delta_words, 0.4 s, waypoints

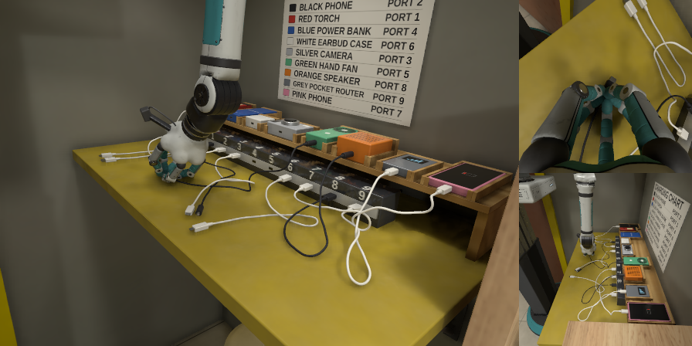R -196 285 773, -49 77 41, 79 20 57, 9, tips 0 -14 146, 8 -3 144, 9 10 146, -3 9 144, -8 -5 144. Base. Camera 300, 2 34 94, 100 -5 0

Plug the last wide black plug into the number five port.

R up 9 tipaway 0 close 9t500506497i496502498m494494496r500496499l502504498 B500500500
